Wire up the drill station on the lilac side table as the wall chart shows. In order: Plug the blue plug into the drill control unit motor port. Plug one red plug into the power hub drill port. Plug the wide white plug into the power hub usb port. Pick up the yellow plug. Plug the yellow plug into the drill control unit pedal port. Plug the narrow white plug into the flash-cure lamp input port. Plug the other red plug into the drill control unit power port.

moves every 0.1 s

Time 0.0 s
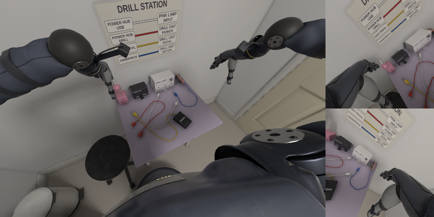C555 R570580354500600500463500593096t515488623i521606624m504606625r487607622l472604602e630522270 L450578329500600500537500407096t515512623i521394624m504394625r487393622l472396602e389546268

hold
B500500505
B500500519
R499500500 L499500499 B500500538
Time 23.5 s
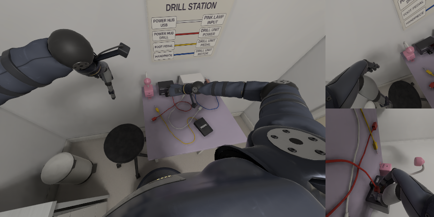C555 R518643383483570569403499477004t516533624i516558626m507545564r490543557l478542551e606572315 L450578329500600500537500407096t515512623i521394624m504394625r487393622l472396602e389546269

R501499504500498499500t504538480m500500499r499500500l501500500
R501499505501496498500t504538480i508462478l500500499
R501499507501495497500r500500499
R501500508501496497500i508461477r500500499
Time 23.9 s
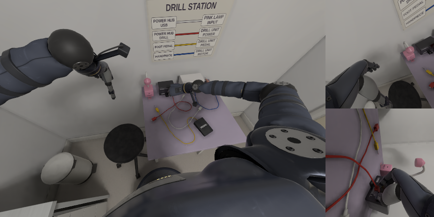C555 R518643384481571568404502472003t517534624i516559626m507545563r490543557l478542551e606574315 L450578329500600500537500407096t515512623i521394624m504394625r487393622l472396602e389546269

R501500509501497498500
R500499509501498499500
R499499511
R499500512t502536482
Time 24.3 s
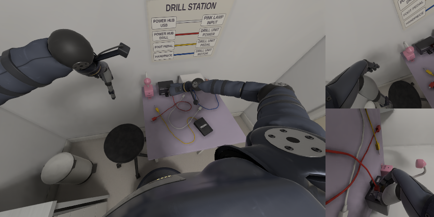C555 R518643385480571567405504468002t518535623i516560626m507545563r490543556l478542551e605575316 L450578330500600500537500407096t515512623i521394624m504394625r487393622l472396602e389546269

R500500513
R500500512
Rt502536481
hold
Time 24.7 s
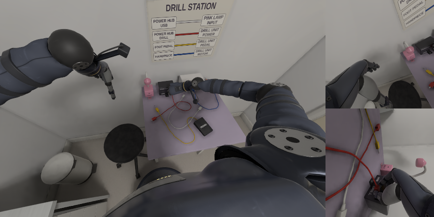C554 R518643386480571567405504468002t518535623i516560626m507545563r490543556l478542551e604575317 L450578330500600500537500407096t515512623i521394624m504394625r487393622l472396602e389546270

R500501508501503501500
R500501504501505502500
R500501502500505503500
R500500500500505503500
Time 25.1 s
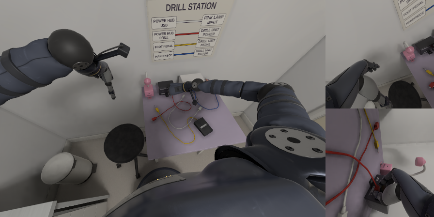C555 R518643385482571568404501473002t517535623i516560626m507545563r490543556l478542551e605574316 L450578329500600500537500407096t515512623i521394624m504394625r487393622l472396602e389546269

R500500499
hold
Rt504533484i507463480
Rt503526488i506469485m500500499r500501499l500500499
Rt501517494i503479492
Rt500506498i501493498r500500499l500501500
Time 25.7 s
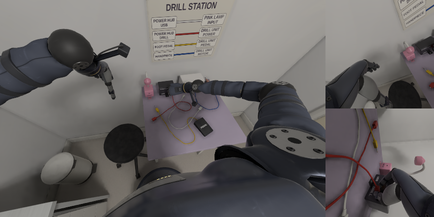C555 R518643385482570569403500475003t516534624i515560626m507545562r490543555l478542550e606573315 L450578329500600500537500407096t515512623i521394624m504394625r487393622l472396602e389546269

R501499501t500500499i500501500m500500501r500499501l500500501
Rt500499500i500502500
R500498501t500498500i500503500
Rt500497500i500503499
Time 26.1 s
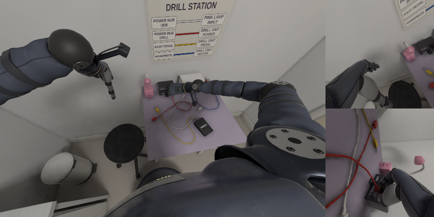C555 R518642385482570569403500475007t516532624i515563626m507545563r490542556l477542551e606573315 L450578329500600500537500407096t515512623i521394624m504394625r487393622l472396602e389546268

R500498499t500489500i500511499m500498503r500498503l500500502
R502493493500502500500t499489500m500499503r500498506l501498505
R503487487500503500500t499492501m500499509r500499506l502497504
R506488485500505500500m500499507r500500503l501498504
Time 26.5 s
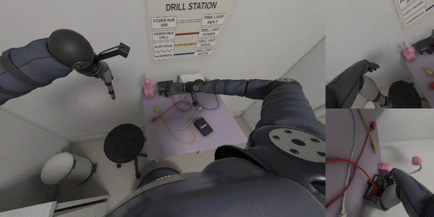C555 R519639382484570570403500478022t515521624i515573625m507543567r490540562l478540555e608569315 L450578329500600500537500407096t515512623i521394624m504394625r487393622l472396602e389546268

R509492486499507500500m500500506r500500502l500500503
R511494488499508500500i500499500m500501503r500500502l500500503
R512494489500508500500r500500502
R513494489500508500500r500500502
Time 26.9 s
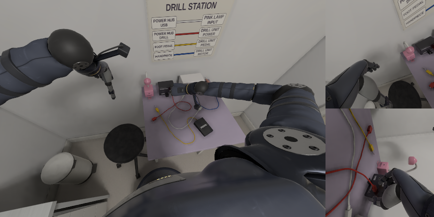C555 R523636377492571570401500488023t515520625i515573625m507544574r490541564l478539559e613571308 L450578329500600500537500407096t515512623i521394624m504394625r487393622l472396602e389546268

R515496489500509500500
R518498489500511500500
R519500488500511500500
R519500488500511500500e511506481
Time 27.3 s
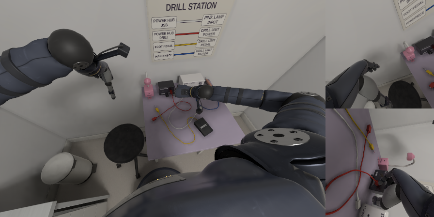C555 R531635373502571571400500503023t515520625i515573625m507544574r490540565l478539559e619573301 L450578329500600500537500407096t515512623i521394624m504394625r487393622l472396602e389546269

R518500488500511500500e510512478
R519500488500511500500e510518473
R520500488501510500500e509520470
R521500487500510500500e507519470
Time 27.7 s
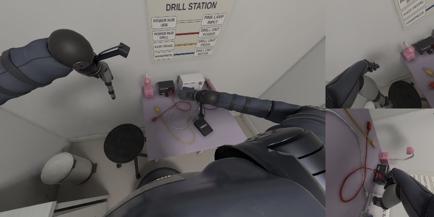C555 R540635367513571570402499518023t515520625i515573625m507544574r490540566l478539559e623579290 L450578329500600500537500407096t515512623i521394624m504394625r487393622l472396602e389546268

R523500486500511499500e505521467
R527501484500514499500e500535454
R531501482500517500500e489551440
R530502484500517500500e477558438
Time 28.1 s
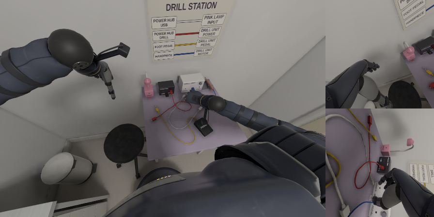C555 R552635361526571565407499537023t515521625i515573625m507544574r490540566l478539559e623593271 L450578329500600500537500407096t515512623i521394624m504394625r487393622l472396602e389546268

R523503487501514499500e464557445
R517504490501512499500e451557451
R516503492500512499500e434558455
R514504492500511499500e416555460
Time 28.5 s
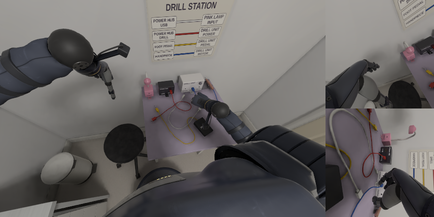C555 R562636356538571559416499554023t515521625i515573625m507544574r490540566l478539559e604617249 L450578329500600500537500407096t515512623i521394624m504394625r487393622l472396602e389546268

R510508494500509499500e402547470
R506511496500507500500e391536482
R501510497500504500500e415520493
Re459507499
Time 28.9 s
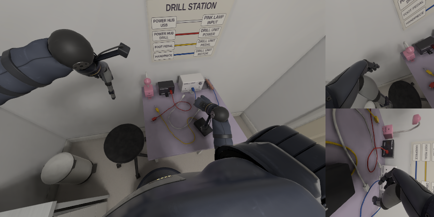C555 R566640353544571555422500563023t515521625i515573625m507544574r490540566l478539559e566631240 L450578329500600500537500407096t515512623i521394624m504394625r487393622l472396602e390546269

hold
hold
hold
hold
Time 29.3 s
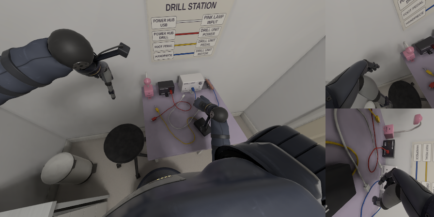C555 R565641353545571555422500563023t515521625i515573625m507544574r490540566l478539559e563632240 L450578329500600500537500407096t515512623i521394624m504394625r487393622l472396602e389546269

hold
R498499501e488501503
hold
hold
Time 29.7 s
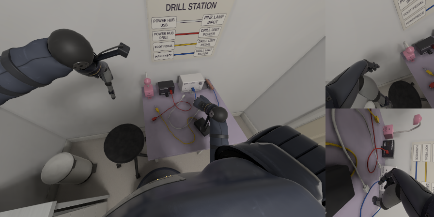C555 R565640354544571555422500563023t515521625i515573625m507544574r490540566l478539559e560632240 L450578329500600500537500407096t515512623i521394624m504394625r487393622l472396602e389546268

R500507500t500502500i500499500e508499497
R501513499t500506500i500495500e516497494
R502518499e513497492
R501519499t500505500i500495500
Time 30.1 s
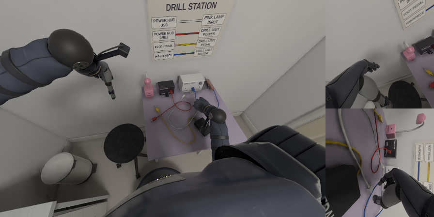C555 R565645353545571555422500563017t515525625i515569625m507544574r490540566l478539559e564631238 L450578329500600500537500407096t515512623i521394624m504394625r487393622l472396602e389546269

R500518499t500505500i500495500
R499514500t500505500i500495500
R500508500499499500500t500505500i500495500
Rt500505500i500495500
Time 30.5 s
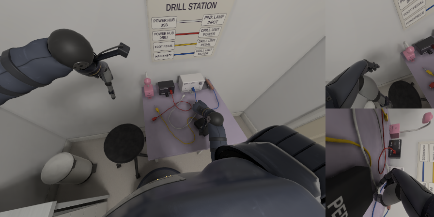C555 R565651353544571555422500563008t515531625i516564625m507544574r490540566l478539559e564631237 L450578329500600500537500407096t515512623i521394624m504394625r487393622l472396602e390546269

R501500500500500500500t500505500i500495500
Rt500506500i500494500
Rt501505498i501495498
Rt501510496i501491496m500500497r500500497l501501498
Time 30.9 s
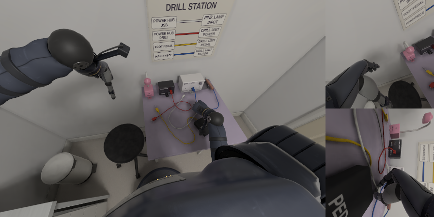C555 R565651353544571555422500563005t515533625i515561626m507544574r490540566l478539559e564631237 L450578329500600500537500407096t515512623i521394624m504394625r487393622l472396602e389546269

Rt501507497i501494497
Rm500500497r500500497l501500497
Rm500500497r500500497l500500498
R500498499m500500497l500500498
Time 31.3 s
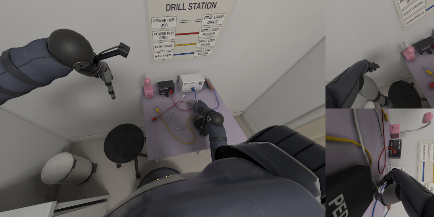C555 R565651353544571555422500563004t515533624i515561625m507544570r490540562l479540556e564631237 L450578329500600500537500407096t515512623i521394624m504394625r487393622l472396602e389546269

R499489499500499500500m500500497r500500497l500500498e506499502
R496479499500497500500e519498505
R485472503500491500500m500500497r500501498l500501498e539495513
R473471507500486500500e544494523
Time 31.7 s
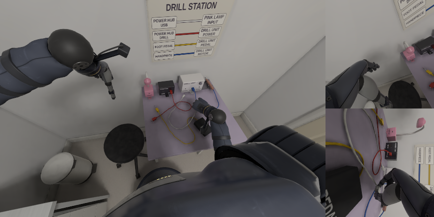C555 R562643354541571558418500558004t515533624i515561625m507544567r490541559l479540554e572630239 L450578329500600500537500407096t515512623i521394624m504394625r487393622l472396602e390546269

R462477512500483500500e531496531
R455484515500481500500t501507498i501492498r500501499
R452491517500481500500i501493498
R452496517500482500500t501508498i501492498m500500499l500501499
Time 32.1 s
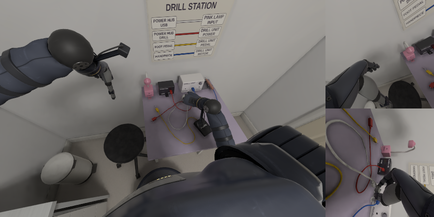C555 R544636360525570566406501535004t515533624i515561625m507544565r490542558l478541553e580629253 L450578329500600500537500407096t515512623i521394624m504394625r487393622l472396602e389546268

R452499517500483501500t501510497i502490497m500501498r499501499
R452501518500483501500t501511497i502489497r499501498l500501499e496498537
R453504518500482500500t501513496i502488496l500500499
R454508518500481500500t502514496i502487496
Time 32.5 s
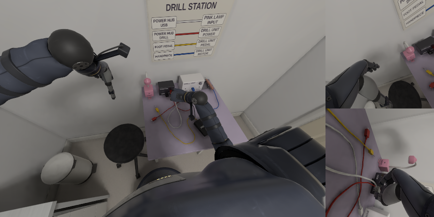C555 R522637367508571570400501510004t515534624i516561625m507545564r490543556l478542552e578629269 L450578329500600500537500407096t515512623i521394624m504394625r487393622l472396602e389546269

R456512518501480501500m500500499
R461514518501481501500
R475512519500487501500
R488508519500493501500
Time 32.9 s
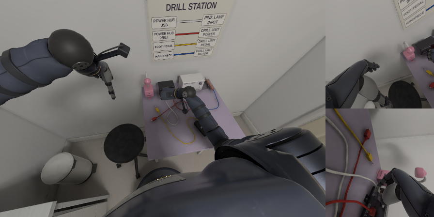C555 R506642375490570570401501485004t515534624i516561625m507545563r490543556l478542551e574626283 L450578329500600500537500407096t515512623i521394624m504394625r487393622l472396602e389546268

R496503512500497501500
Rt501509497i501490497
R500500500t500505498i500494498
Rm499499501r500500501
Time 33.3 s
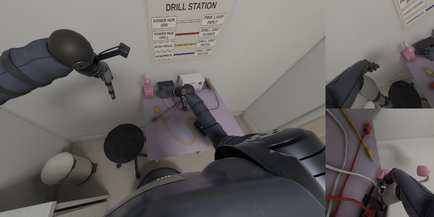C555 R505643378488570570402500482005t515533624i516561625m507545563r490543556l478542551e573625286 L450578329500600500537500407096t515512623i521394624m504394625r487393622l472396602e389546269

Rm499499502l501500501
R500500501500498501500t501507499
R501500502500497502500
R501500503500497501500
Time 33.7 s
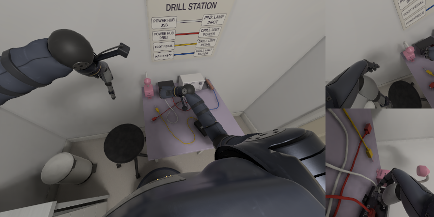C555 R505643378485570570402499480005t515533624i515561625m506544564r490543557l478542552e574625286 L450578329500600500537500407096t515512623i521394624m504394625r487393622l472396602e389546268

R499500504
R498500504
R498499504
Rt500507498i501493498r500500501
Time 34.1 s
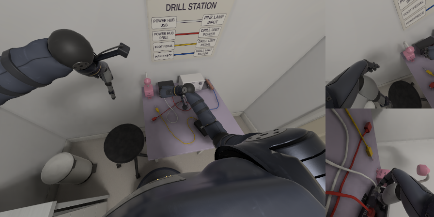C555 R504643380484570569402499478004t516533625i515561625m506544564r490543557l478542552e573624288 L450578329500600500537500407096t515512623i521394624m504394625r487393622l472396602e389546269

R500500503t499509497i501492498r501500500
Rt500510496i502491497m500501499r500500499l500500499
Rt500511497i502489497
Rt500512496i502487496
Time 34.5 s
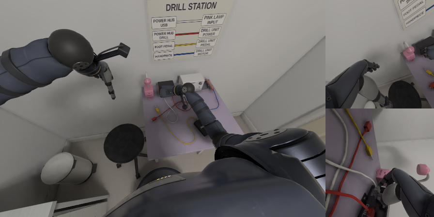C555 R504643380484570569402499478004t516534624i516561625m506545564r490543557l478542551e573624288 L450578329500600500537500407096t515512623i521394624m504394625r487393622l472396602e389546269

Rt500513496i502486496m500500499
Rt501517494i503482494
Rt502529487i505471486m500500501
R501499501t504537481i507464480m500500501
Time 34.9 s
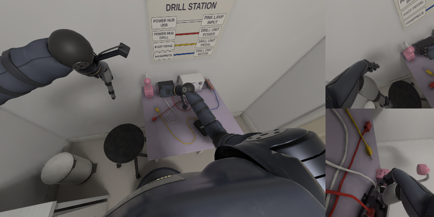C555 R504643380484570569402499478003t516534624i517560625m506545563r490542557l478542551e573624288 L450578329500600500537500407096t515512623i521394624m504394625r487393622l472396602e389546269

R501499503500498498500i506464479
R501500505500496496500t504537480m500500499
R502500507501494494500r500501499
R502500509502494494500t504537481i507463479
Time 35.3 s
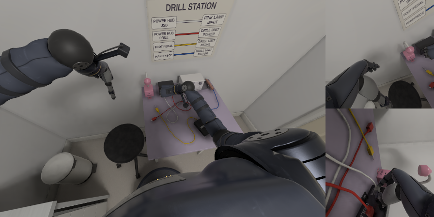C555 R505643381484571568404504473002t516535624i516560625m506545563r490543556l478542551e574622292 L450578329500600500537500407096t515512623i521394624m504394625r487393622l472396602e389546269

R501500510
R500499512
R500500513
R500501513
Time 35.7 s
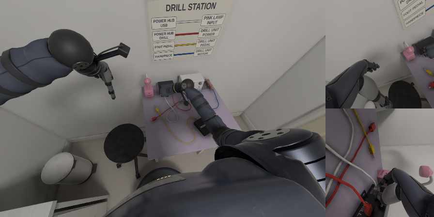C555 R504642383483571568405507470002t518536624i516560625m506545563r490543556l478542551e573621295 L450578330500600500537500407096t515512623i521394624m504394625r487393622l472396602e389546269

hold
hold
R501501506500503501500
R501501503500505503500
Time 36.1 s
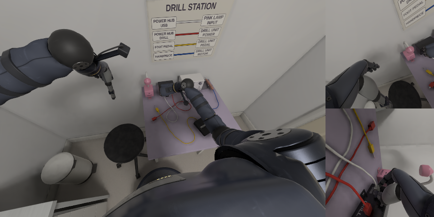C555 R504642383484571568404506471002t519536624i516561625m506545563r490543556l478542551e573621295 L450578330500600500537500407096t515512623i521394624m504394625r487393622l472396602e389546269

R501501500500505505500
R501501498500505505500
R501501498
Rt504534482i507465481
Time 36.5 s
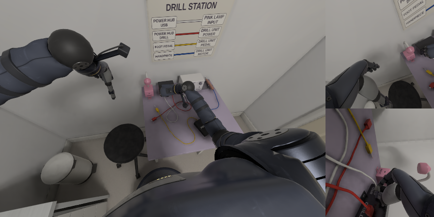C555 R504643382484570569403500477002t516536624i516561625m506545563r490543556l478542551e573623290 L450578329500600500537500407096t515512623i521394624m504394625r487393622l472396602e389546268

Rt503527488i505472487m500501499r500500499l500501499
Rt503525490i504474489
Rt502517494i503483494
Rt500506498i500494498m500499500l500499501
R500500500t500499500i499500500m500499501r500500501
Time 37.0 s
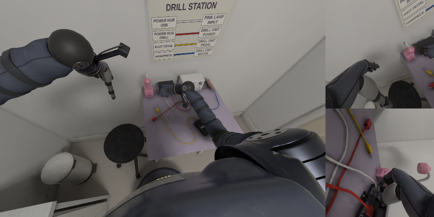C555 R505643382484570569403500477004t516535624i516562626m506546562r490543555l478542550e573623290 L450578329500600500537500407096t515512623i521394624m504394625r487393622l472396602e389546268

R500499500t500498500i499501500
R500498500t500497500i499502500
Rt500496499i499503499
R501497500t500488500i500512499m500499505r500499502l501499503
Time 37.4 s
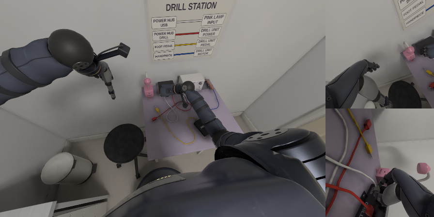C555 R504642382484570569403500477008t516531624i515564626m506545563r490543556l477542551e573623290 L450578329500600500537500407096t515512623i521394624m504394625r487393622l472396602e389546268

R501492494i500510499m500499504r500498506
R501487486500499500500t499492501i500506500m500499507r500499505l501499504
R498484475500496500500m500500506
R492484466500492500500m500500506r500500502
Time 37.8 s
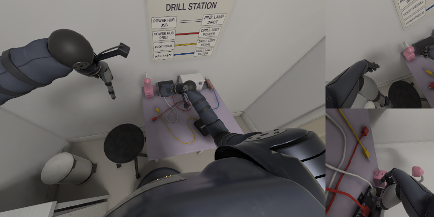C555 R505637376482570569403501475023t515520625i515574625m506543570r490542562l478540555e576623288 L450578329500600500537500407096t515512623i521394624m504394625r487393622l472396602e389546268

R486491458499490500500r500500502l500500502
R482498456499489500500m500500502r500500502
R481503457500489501500r500500502l500500502
R483507461500489501500
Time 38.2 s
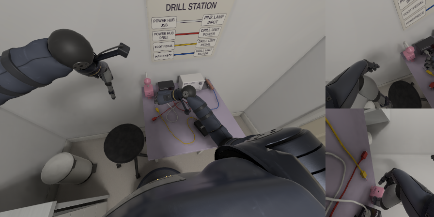C555 R497636358472570565408500460023t515520625i515574625m506543574r490541564l478540558e579625281 L450578329500600500537500407096t515512623i521394624m504394625r487393622l472396602e389546268

R489512473500492500500r500499501
R494515486500495500500r500499501l501499501
R497511495499497500500
Rr500500501
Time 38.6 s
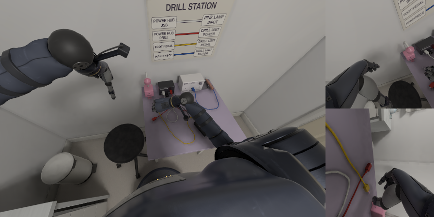C555 R494641350466571562412500452023t515520625i515574625m506543574r490540565l479539559e580626277 L450578329500600500537500407096t515512623i521394624m504394625r487393622l472396602e389546269

R500500500500500500500r500500501l500500501
hold
R500501500t500505500i500496500
R501510501t500506500i500495500
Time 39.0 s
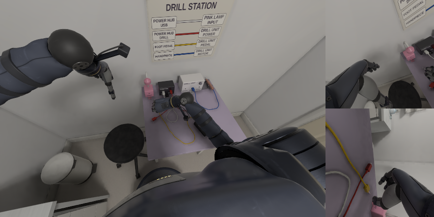C555 R494641350466571562412500452022t515521625i515573625m506543574r490540566l479539560e580626277 L450578329500600500537500407096t515512623i521394624m504394625r487393622l472396602e389546269

R501519501t500506500i500495500
R501524500t500505500i500495500
R500521500t500505500i500495500
R500513499t500505500i500495500
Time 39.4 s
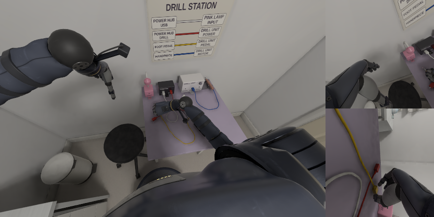C555 R494650350466571562412500452012t515529625i515567625m506543574r490540566l479539560e580627275 L450578329500600500537500407096t515512623i521394624m504394625r487393622l472396602e389546268

Rt500505500i500495500
Rt500505500i501495500
Rt500505500i501495500
Rt500502499i500498499
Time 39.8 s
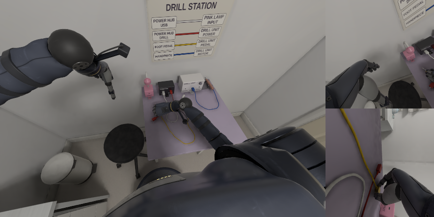C555 R494651350466571562412500452005t515533625i516562626m506543574r490540566l479539560e580627274 L450578329500600500537500407096t515512623i521394624m504394625r487393622l472396602e389546269

Rt500507498i500493498m500500499r500500499l500500499
Rt501512496i501488496m500500497r500500497l501500497
Rt501515495i502486495
Rm500500497r500500497l501500497
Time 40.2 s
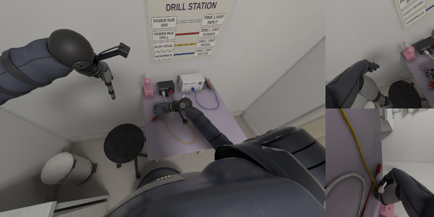C555 R494651350466571562412500452003t515534624i515561625m506544572r490540564l479539557e580627274 L450578329500600500537500407096t515512623i521394624m504394625r487393622l472396602e389546268

R500500500t501515495i502486495m500500497r500500497l501500498
Rm500500497r500500497l500500498
R500498500m500500497r500500497l500500498
R501489499
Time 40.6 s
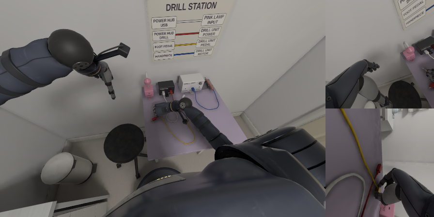C555 R494651350466571562412500452003t515534624i515561625m507544568r490540560l479539555e580627274 L450578329500600500537500407096t515512623i521394624m504394625r487393622l472396602e389546268

R505480500500501500500m500500497r500501497l500501498
R516474504500503500500
R528472508500504500500t502514495m500500497r500501498l500501498
R539478513500504500500
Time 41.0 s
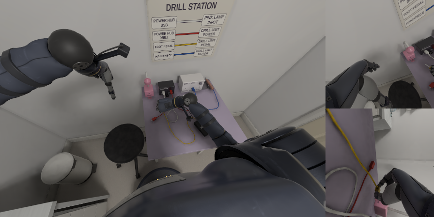C555 R501641352469571564410500456003t515534624i515561625m507544565r490541558l479540552e584625276 L450578329500600500537500407096t515512623i521394624m504394625r487393622l472396602e390546269

R546485517500505500500m500501498r499501498l500501499
R548491518500505500500
R548494518500505500500
R549497518500505500500
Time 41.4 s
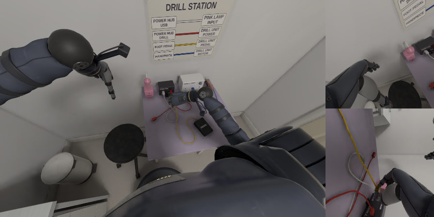C555 R521636359473570566408500462004t515534624i515561625m507545563r490542556l478541551e595620275 L450578329500600500537500407096t515512623i521394624m504394625r487393622l472396602e389546268

R549499518500505500500
R549501518500505500500
R548501519500505500500e512493498
R548502519501505499500e509493499
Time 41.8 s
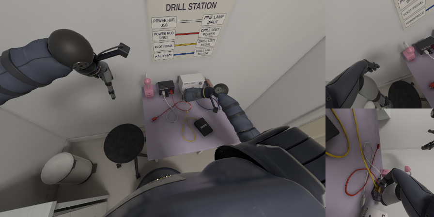C555 R542636368477570567405499469004t515534624i515561625m507545563r490542556l478541551e602615274 L450578329500600500537500407096t515512623i521394624m504394625r487393622l472396602e389546268

R548503518501505499500e509493500
R548506518500505500500e508493502
R548509518500506500500e506494503
R545511519500506499500e504495505
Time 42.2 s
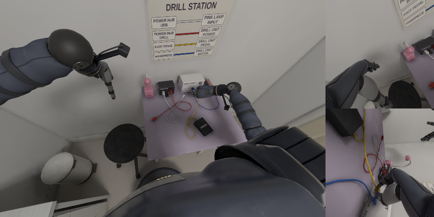C555 R563638376482570569403499476004t515534624i515561625m507545563r490542556l478541551e605613275 L450578329500600500537500407096t515512623i521394624m504394625r487393622l472396602e389546268

R540512519500506499500
R524510520500504500500
R509507519500502500500
R500503512
